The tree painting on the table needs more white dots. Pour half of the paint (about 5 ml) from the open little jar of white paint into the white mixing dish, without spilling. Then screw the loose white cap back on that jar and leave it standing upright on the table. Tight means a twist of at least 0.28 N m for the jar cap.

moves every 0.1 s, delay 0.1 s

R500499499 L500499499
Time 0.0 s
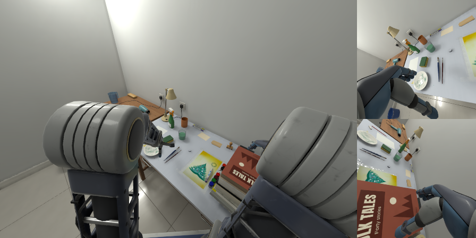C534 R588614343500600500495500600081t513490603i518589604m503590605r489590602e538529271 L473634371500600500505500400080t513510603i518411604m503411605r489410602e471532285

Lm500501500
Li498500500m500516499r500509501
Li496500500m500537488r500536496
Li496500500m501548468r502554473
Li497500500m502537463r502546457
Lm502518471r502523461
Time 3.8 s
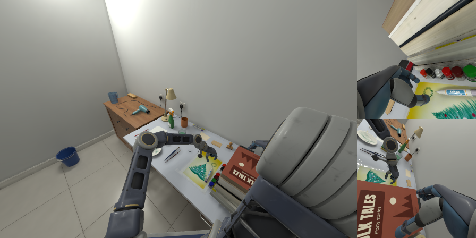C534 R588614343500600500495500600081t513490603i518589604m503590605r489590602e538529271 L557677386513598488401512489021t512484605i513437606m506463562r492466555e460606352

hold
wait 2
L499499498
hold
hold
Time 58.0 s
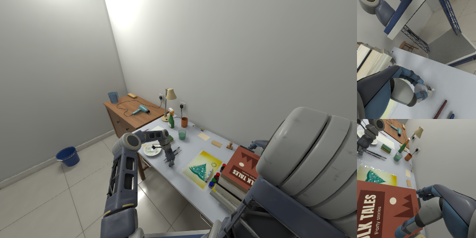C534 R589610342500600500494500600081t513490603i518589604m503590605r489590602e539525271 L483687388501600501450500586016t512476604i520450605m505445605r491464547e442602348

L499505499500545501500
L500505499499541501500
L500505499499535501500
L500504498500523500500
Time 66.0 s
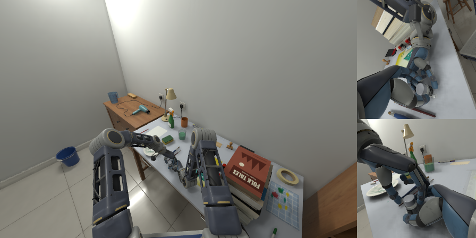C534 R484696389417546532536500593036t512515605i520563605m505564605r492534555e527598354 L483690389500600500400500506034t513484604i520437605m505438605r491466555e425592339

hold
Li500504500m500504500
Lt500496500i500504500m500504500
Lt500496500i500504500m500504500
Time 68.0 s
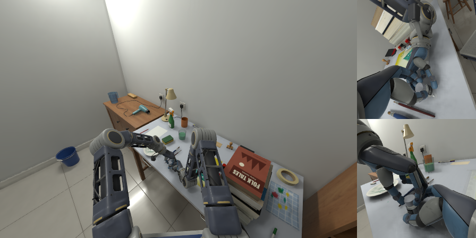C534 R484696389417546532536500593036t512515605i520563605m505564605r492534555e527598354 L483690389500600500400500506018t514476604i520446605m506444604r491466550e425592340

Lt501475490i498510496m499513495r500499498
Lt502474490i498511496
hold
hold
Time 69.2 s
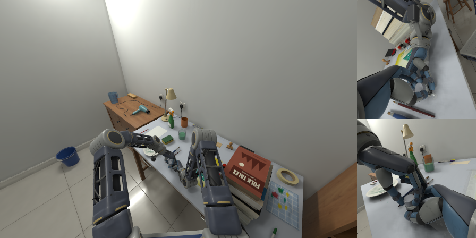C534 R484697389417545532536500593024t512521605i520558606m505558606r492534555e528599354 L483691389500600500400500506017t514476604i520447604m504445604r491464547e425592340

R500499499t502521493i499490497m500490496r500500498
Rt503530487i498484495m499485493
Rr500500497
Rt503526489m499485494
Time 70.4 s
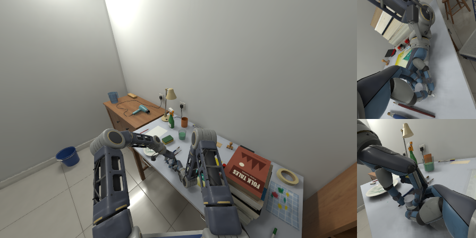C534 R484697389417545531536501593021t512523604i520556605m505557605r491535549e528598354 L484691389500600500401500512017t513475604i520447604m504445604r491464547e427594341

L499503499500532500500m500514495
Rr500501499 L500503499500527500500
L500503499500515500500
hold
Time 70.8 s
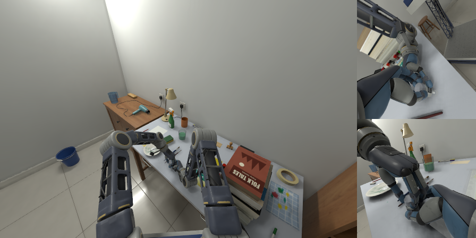C534 R484697389417545532536501593021t512523604i520556605m505557605r491535547e527598354 L483691389500600500414500550017t514475604i519447604m504445604r491464547e432599344

hold
hold
L500503499500505500500
L500504499500519500500t499473488i499512496
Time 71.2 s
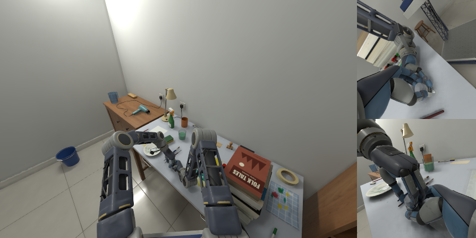C534 R484697389417545532536501593021t512523604i520556605m505557605r491536547e528598354 L483691389500600500415500552017t514475604i519447604m504445605r491464547e432600345

L500504499500527501500
L500503499500518501500
hold
hold
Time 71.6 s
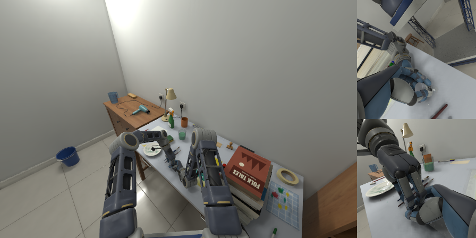C534 R484697389417545532536501593021t513523604i520556605m505556605r491536547e527598354 L483691389500600500431500573016t515475604i520447604m504445604r491464547e437603347

L500499499500499500500t498475490
L500500499500493500500t497487496i499506499m500506498
L500503498500487500500t500501500i500499500m500501500
L499503498500486500500t500502500i500498500m500498500
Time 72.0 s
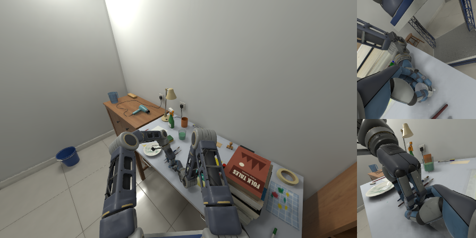C534 R484697389417545532536501593021t513523604i520556605m505556605r491536547e527598354 L483690389500600500428500570017t515475604i521446605m504445605r491464547e436602347

L499502499500487500500t500504500i500496500m500496500
L500498499500478500500t499506500i500493500m500493500r500501502
L501493499500466500500t498507500i500493500m501493500r500502505
L500494499501461500500t498504500i499496500m501497500r500502506
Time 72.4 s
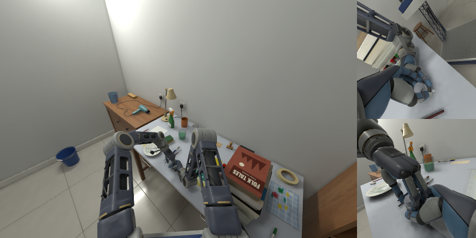C534 R484697389417545531536501593021t513523604i520556605m505556605r491536547e527598354 L483691389500600500413500549025t515479604i521442605m504441605r491464547e431599344

L500497499501463500500r500501505
L500499499500477500500r500500504
L500500499
Lt499500500
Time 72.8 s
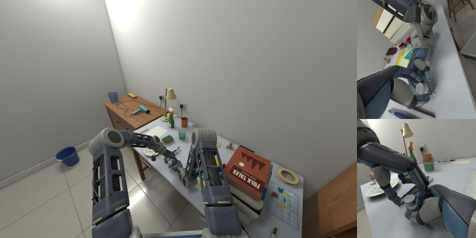C534 R484696389417545531536501593021t513523604i520556605m505556605r491536547e528598354 L483690389500600500400500501033t513484604i520438605m505438605r491466554e425591339

Li500500501
Lm500500501
hold
hold
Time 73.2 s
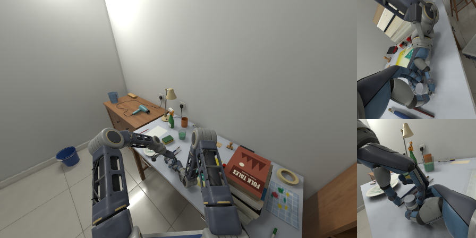C534 R484697389417545531536501593021t513523604i520556605m505556605r491536547e528598354 L483690388500600500400500501033t513484604i520438605m505438605r491466555e425591339

hold
hold
Lt500496501i500506500m500506500
hold
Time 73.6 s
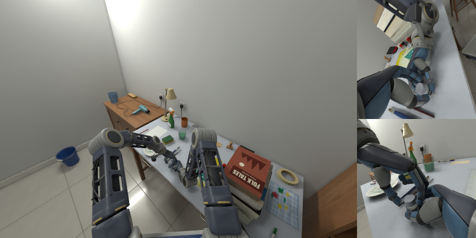C534 R484697389417545531536501593021t513523604i520556605m505556605r491536547e528598354 L483690388500600500400500501033t513484604i520438606m505438606r491466555e425591339

Lt500495500i500507499m500506499
Lt500494500i500507500m500502500
Lt500494500i500506500
Lt500498500i500500499
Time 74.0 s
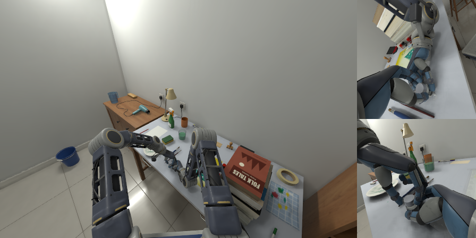C534 R484697389417545531536501593021t513522604i520556605m505556605r491536547e527598354 L484690388500600500400500501022t513479605i520445605m505443606r491466555e425591339

Lt501490497i499505498m500507497
Rt501522492m500491497 Lt502479492i498511496m500512495r500500498
Lt503470487i498516494m499516492
Lt503472488r500500498
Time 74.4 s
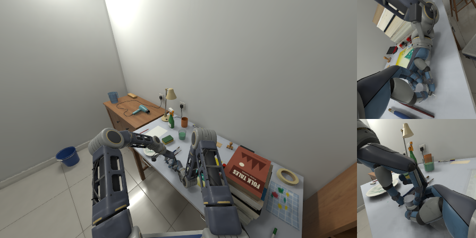C534 R484697389417545531536501593021t513523604i520556605m505556605r491536547e527598354 L483690388500600500400500501018t513476604i520447605m506444605r491466554e425591339

Lt503472488i498516494m499517493r500500498
Li497514495r500500498
Lr500500498
Lt502474489i497513495m500515493r500500498
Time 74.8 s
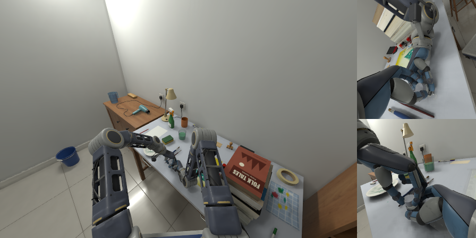C534 R484697389417545531536501593021t512523604i520556605m505557605r491536547e527598354 L483690388500600500400500501016t513475604i521448605m504444605r491466552e425591339

Lt501481493i498510497m500512495r500500498
Lt501480493m500513495r500499498
L500501499500511500500t501479492i498511496r500499498
L500503499500524500500r500499498
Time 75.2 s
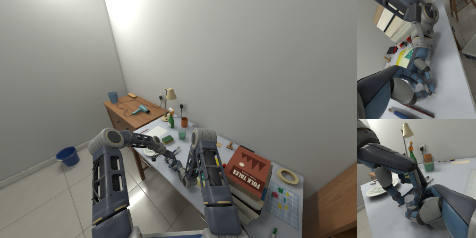C534 R484697389417545531536501593021t512523604i520556605m505557605r491536547e527598354 L484690388500600500400500501017t513476604i520447605m504444605r491466550e425591339

L500505500500530500500t501477491i498512495m500514494r500499498
L500505499500531500500t500474489i497513495m500514494
L499504498500522500500t498472488i497515495m500514494r500499499
L499504498
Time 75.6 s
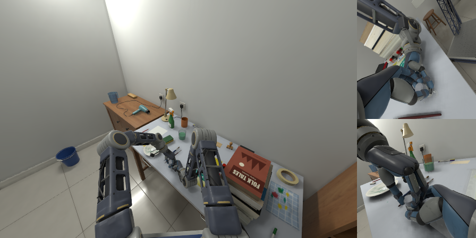C534 R484697389417545532536501593021t512523604i520556605m505557605r491536547e527598354 L484691389500600500409500540016t518475604i520448605m504447604r491464547e429598343

Lt494472488
hold
hold
L499504499500505500500
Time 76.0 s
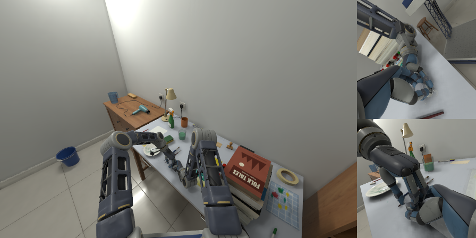C534 R484697389417545532536501593021t513523604i520556605m505557605r491536547e527598354 L484691389500600500412500547015t519475604i520448605m504447604r491464547e431599344

L499504499500519500500t492472488i497515494m501512495
L499504498500527501500
L500504498500518501500
Lt490473488
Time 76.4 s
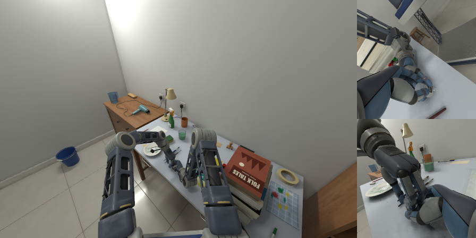C534 R484697389417545532536501593021t513523604i520556605m505556605r491536547e527598354 L483691389500600500425500566015t519474604i519448605m504447604r491464547e435602346

Rt500524491i499488496m500489497
Rt500527489i499486495m500488496 L500503500
Rt501529488i498485495m500486496
Rt501530487m499486495 L500499499500500500500t492475489i499513495
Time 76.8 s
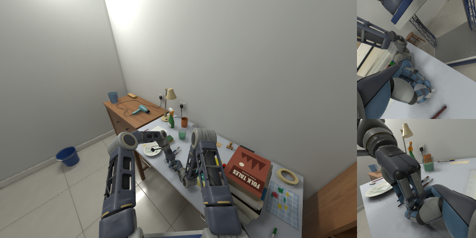C534 R484697389417545532536501593021t513523604i520556605m505556605r491536547e527598354 L483691389500600500428500569014t518473604i519449605m505445605r491464547e436603347

L500500499500496500500t496488496i500506498m500507498
L500503500500489500500t501500500i500499500m500501500
L500503500500486500500t501503500i499497500m500498500
L500502499500488500500t500504500i500496500m500496500
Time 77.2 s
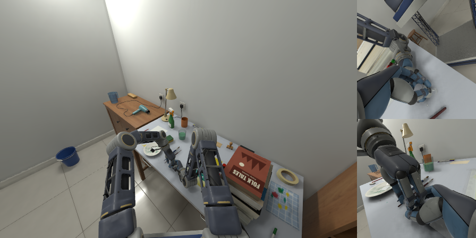C534 R484697389417545532536501593020t512523604i520556605m505556605r491536547e527598354 L483691389500600500423500563015t518474604i520448605m505444605r491464547e434602346

L500499499501483500500t497509500i500492500m500493499r500501502
L501494501501472499500t495509500i500491500m500492499r500501504
L501493500500465499500t495506500i500492500m500497500r500501504
L500496499500464500500i500497500r500501505
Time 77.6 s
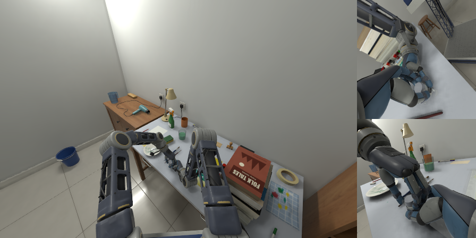C534 R484696389417545531536501593020t512523604i520556605m505557605r491536547e528598354 L484690389500600500405500531032t516483604i519439605m505437604r491465549e427595341

L500498499500474500500r500501504
L500499499500489500500r500501504
Li501501500
L500500500
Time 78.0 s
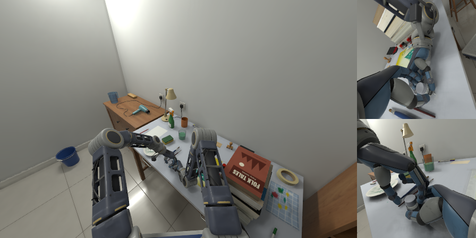C534 R484696389417545531536501593020t512523604i520556605m505557605r491536547e528598354 L484690389500600500400500501034t513484604i519437605m505438605r491466554e425591339

hold
hold
hold
Lt499496500i500504500m500505500
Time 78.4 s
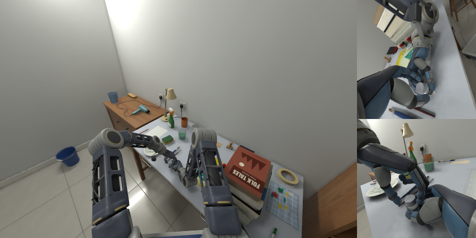C534 R484696389417545531535501593020t512523604i520556605m505557605r491536547e528598354 L484690389500600500400500501034t513484604i520438605m506438605r491466555e425591339

hold
Li500504500m500505500
Lt500497500i500504500m500505500
Li500504500m500503500
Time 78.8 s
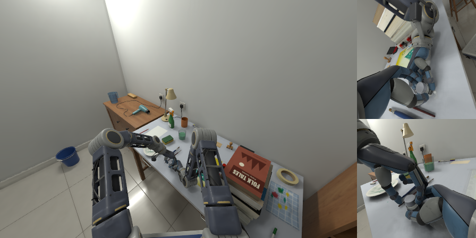C534 R484696389417545531535501593020t512523604i520556605m505557605r491536547e528598354 L484690389500600500400500501026t512481604i520441605m506442605r491466555e425591339

Rt503526490i498486495m500487495 Lt500497501i500504501m500499500
Rt502522492i499488496m500489496 Lt500497501i500504501m500499500
Rt502521493i499489497m500490497 Lt500497501i499499500
Lt500499500i499501499m500501500
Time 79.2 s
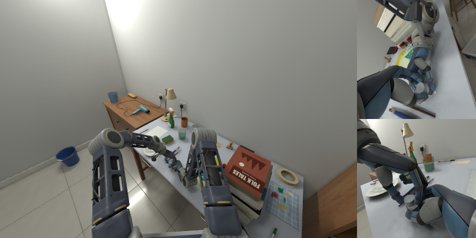C534 R484697389417545531536501593020t512523604i520556605m505557605r491536547e527598354 L484690389500600500400500501022t513478605i521444606m506442605r491466555e425591339

Lt501490497i499508497m499505498r500500499
Lt502481493i498514496m499510496r500500497
Lt502479492i498515496m499511496
hold
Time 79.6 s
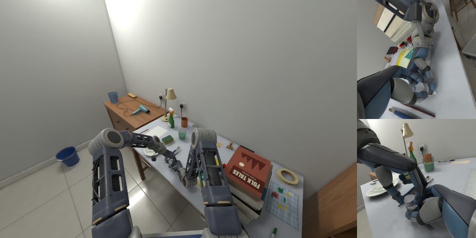C534 R484697389417545531536501593021t512523604i520556605m505557605r491536547e527598354 L484690389500600500400500501019t513476604i520445605m505444605r491466554e425591339

Lm500509497r500500498
Lr500500498
Lr500500498
hold
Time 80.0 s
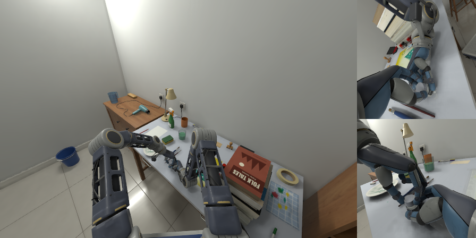C534 R484697389417545531536501593021t512523604i520556605m505557605r491536547e527598354 L484690389500600500400500501018t513476604i520446606m505445605r491466551e425591339

Lr500499498
L500500499500506500500
L500502499500518500500
L500504499500528500500t501480493r500499498
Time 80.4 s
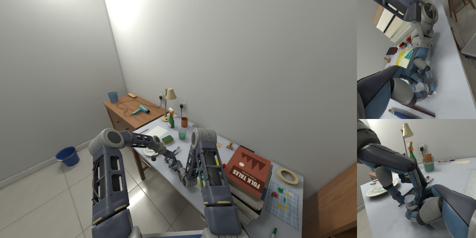C534 R484697389417545531536501593021t512523604i520556605m505557605r491536547e527598354 L484690389500600500400500505018t513476604i520446606m505445605r491465549e425592339

L500505499500532500500t500477491i498515494m500509496
L500505499500526500500t499474490i497516494m500510496
L500504498500514500500t498472488i497518494m500511496r500499499
Lt496472488i497517494
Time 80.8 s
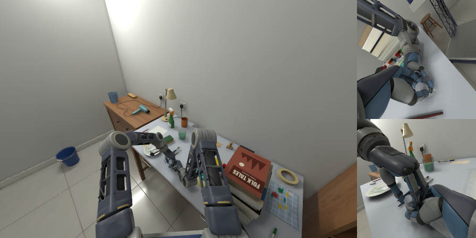C534 R484697389417545532536501593021t513523604i520556605m505557605r491536547e527598354 L484691389501600500410501544017t517476604i520446605m504446604r491464547e430599344

hold
Lt495473488
L500504498500502501500
L500504498500513501500
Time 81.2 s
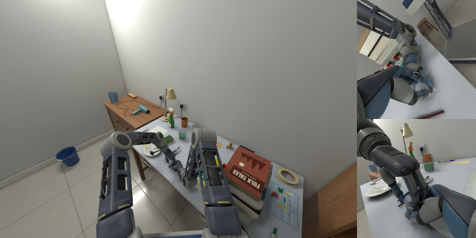C534 R484697389417545532536501593021t513523604i520556605m505557605r491536547e527598354 L484691389501600500412501547016t517475604i520446606m504446604r491463547e430600344

L500504499500526500500t493473488
Rt501523492i498488496 L500504499500523500500
Rt501526490i498487495m500489496
Rt501529488i498486495m500488496 Lt490473488i498518493m501510496
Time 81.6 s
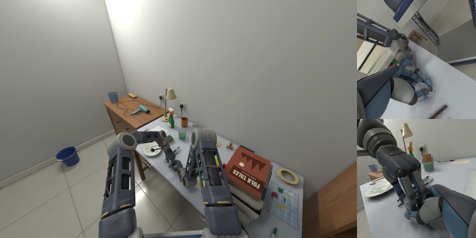C534 R484697389417545532536501593021t513522605i520555605m505556605r491536547e527598354 L484691389501600500427501568016t518475604i519446606m504447604r491463547e435603347

Rt501531487i498485495m500487496 L499503498
hold
Rt500521493i499490497m500492498 L500503499500500500500t495482493i499512496m501507497
Rt500505499i500498500m500498500 L500502499500494500500t498496499i500503500m500502500
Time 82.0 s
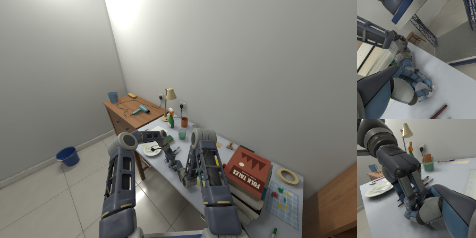C534 R484697389417545532536501593021t513522605i519555605m505556605r491536547e527598354 L483691389500600500428500569016t518475604i519446606m504447604r491463547e436603347

Rt500499500i500502500m500502500 L500502498500488500500t500501500i500498500m500499500
Rt500497500i500504500m500504500 L499502498500486501500t499503500i499496500m499496500
Rt500493500i500507500m500507500r500500501 L500501499500485500500t498506500i500493499m500493500r500500501
Rt499492499i500509500m500509500r500499504 L500500499501485500500t496508500i500492499m501490500r500501504
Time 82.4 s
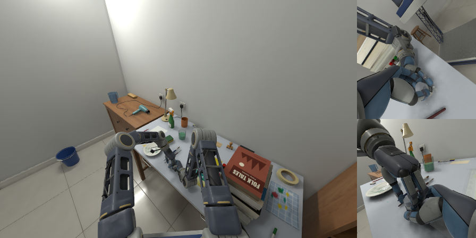C534 R484697389417545532536501593025t514520605i520557605m505558605r491536547e527598354 L483691389500600500418500557020t519477604i520443606m504445604r491463547e433601345

Rt499494499i500506500m500505500r500498505 L500499499500487500500t495507501i500495500m502493501r500503505
Rt499498499r500498506 L500498499500492500500t496503501i500498500m501497501r500502506
Rr500499505 Lr500501505
Rt500501500r500500502 Lt498499500m500501500
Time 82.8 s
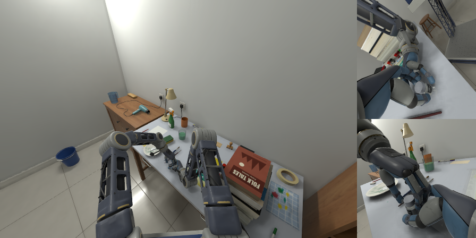C534 R484697389417545531536501593039t513513604i520565605m505565605r492534553e527598354 L483691389500600500409500541035t514485605i520437605m505436605r491466552e429599343

Rr500500502 L500498499
Rr500500502 Lr500500501
hold
Rr500500502
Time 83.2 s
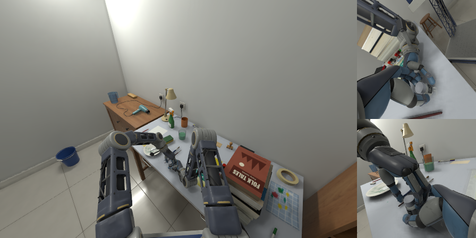C534 R484697389417545531536501593038t513514604i520565605m505565605r492533555e527598354 L483691389500600500409500541034t513484605i520437605m505437605r491466555e429599343

hold
Rr500501501
hold
Rt500503500i500499500m500499500r500500499 Li500501500m500501500
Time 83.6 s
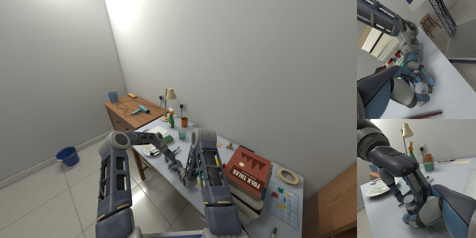C534 R484697389417545531536501593038t513514604i520565605m505565605r492533557e527598354 L483691389500600500409500541034t513484605i520437605m505437605r491466555e429599343

Rt500508500i500496500m500497500r500500498
Rt501513498i500493499m500494499r500500497
Rt500499500i500499500m500500501r500500499
Ri500502500r500500501 L501497499
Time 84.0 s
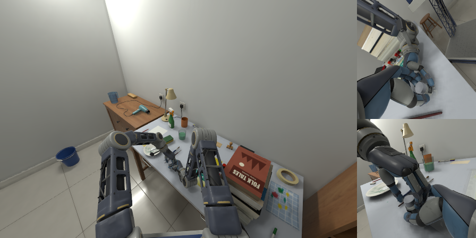C534 R484697389417545531536501593029t513520604i520562605m505562605r491534555e527598354 L483691389500600500409500541033t513484605i520438605m505438605r491466555e429599343

R501500499501501500500t499492501m500503501 L502493499500499500500
Rm500501500 L502491499500493500500
L500492499500483500500
L500495499500476500500
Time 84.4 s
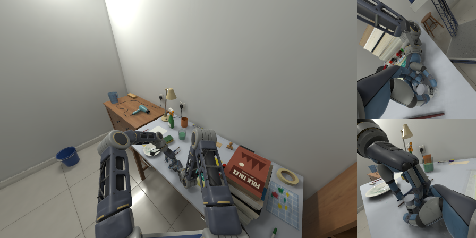C534 R484697389417545533536500593036t512515604i520563605m505564606r491534556e527599354 L484689389500600500407500537033t513484605i520438605m505438605r491466555e429596342

L500500499500475500500
L500503499500481500500
L500503499500491500500
Rr501500500 L500503499
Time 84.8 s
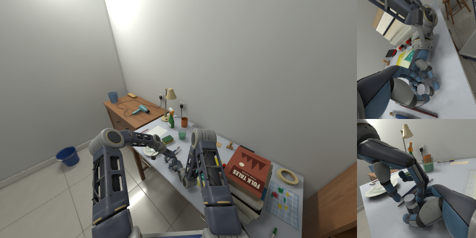C534 R484697389417545533536500593036t512515604i520563605m505564605r491534556e527599354 L484689389500600500400500504033t513484605i520438605m505438605r491466555e425591339

hold
L500500499501500500500
hold
hold
